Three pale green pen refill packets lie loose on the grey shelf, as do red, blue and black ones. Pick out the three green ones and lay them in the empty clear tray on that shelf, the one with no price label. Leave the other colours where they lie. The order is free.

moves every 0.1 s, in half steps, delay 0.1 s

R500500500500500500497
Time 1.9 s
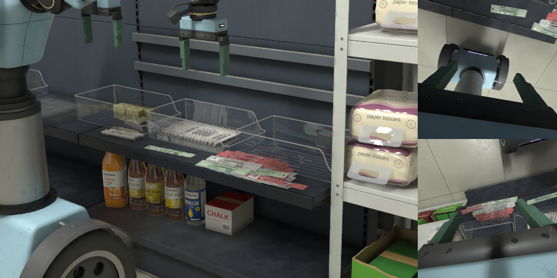C518 R498594665500600501424499565110e485523592 L429585722500600500576499435110e382539780

R495506511500494500500
R486516525500484500494
R478526538500476500500
R473534551500470500500e524656542
R469536557500468498495
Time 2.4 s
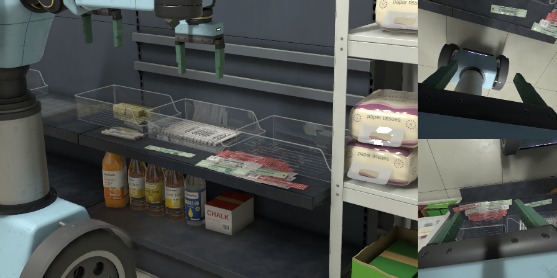C518 R496597670500600501417499556101e488539595 L429585722500600500576499435110e382539780

R468536563500464498500
R466538562500464498494e509584569
R468538561500464498500e508558568
R468538561500464498494e510538565
R468538561500464500500e510528563
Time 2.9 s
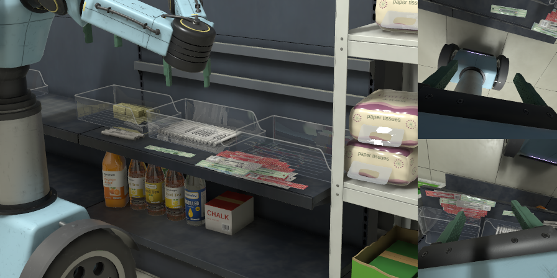C518 R486608688501600501403501523084e492567613 L429585722500600500576499435110e382539780

R468538561500464500495e504532564
R466538564502464500500
R466538564502464498494
R468538561500464498500
R468538561500464500495
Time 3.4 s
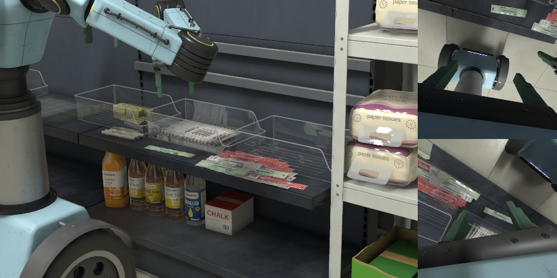C518 R476618705502600501401502489073e492576631 L429585722500600500576499435110e382539780

R468538561500464500500
R468536561502466498494
R468536561502466498500
R466538564500464500494
R468536563500464500500
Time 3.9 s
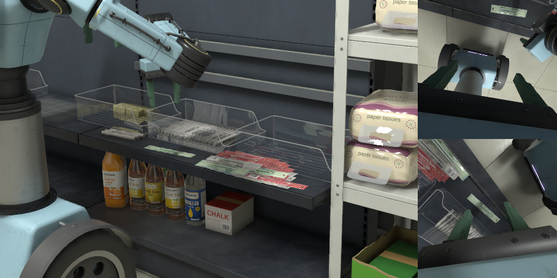C518 R467628722502600502410503456056e488584648 L429585722500600500576499435110e382539780

R468536561502464498495
R468536561502464498500
R468540563502466500494
R468546563502466500500
R469556559500468498496
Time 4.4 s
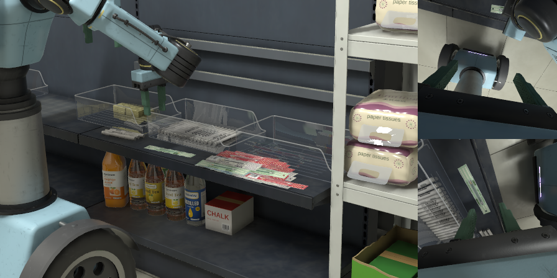C518 R458639740503600503430504429045e482587665 L429585722500600500576499435110e382539780

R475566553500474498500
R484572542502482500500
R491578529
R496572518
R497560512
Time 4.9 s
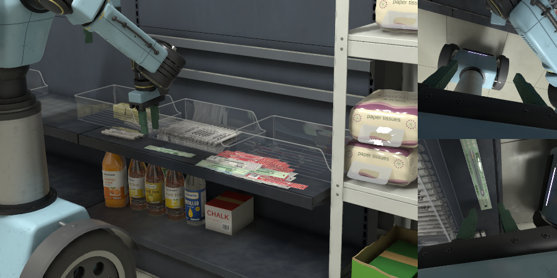C518 R453658751503600503444504417041e472591677 L429585722500600500576499435110e382539780

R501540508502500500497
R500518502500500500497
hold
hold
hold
